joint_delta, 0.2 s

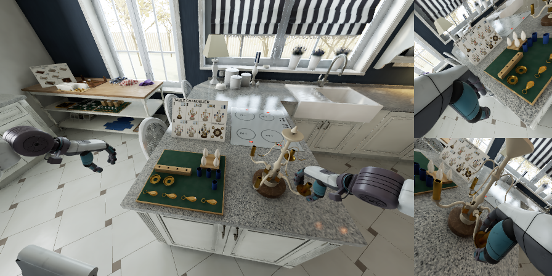R joints 108 80 -121 127 46 -40 49, 536 -325 139, 3 1 -100, 94 33 3, 51, tips 22 21 153, 30 92 155, 6 93 154. L joints 121 112 -117 122 82 -51 -4, 426 559 202, 0 0 -100, -96 26 1, 34, tips 21 -31 153, 30 -85 155, 6 -85 155. Torso joints 555. Base. Head 13 40. Camera 129 19 696, 75 17 -64, 22 -98 0

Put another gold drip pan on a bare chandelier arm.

R499500500499499501501496t500501500i500499500m500499500 L500500500500500500500501t500500500i500501500m500500500 B500500500 E499500
